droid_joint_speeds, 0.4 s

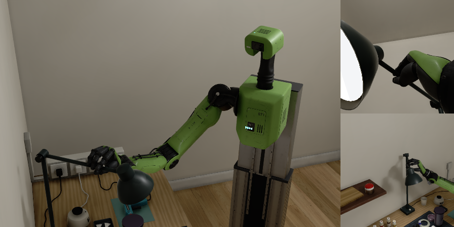R joints 35 27 79 15 29, 725 -341 1348, 100 4 3, -3 0 100, 1, tips 15 37 124, 21 55 127, 4 52 126, -12 62 122. Torso joints 826. Camera 1686 408 2162, -79 -40 -46, -46 89 1

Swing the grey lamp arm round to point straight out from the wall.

[-0.15, 0.24, -0.08, 0.61, 0.56, 1.00, 0.001, 0.017, -0.006, -0.002, -0.023, -0.005, 0.000, -0.006, -0.002, 0.000, -0.003, -0.001, 0.000]
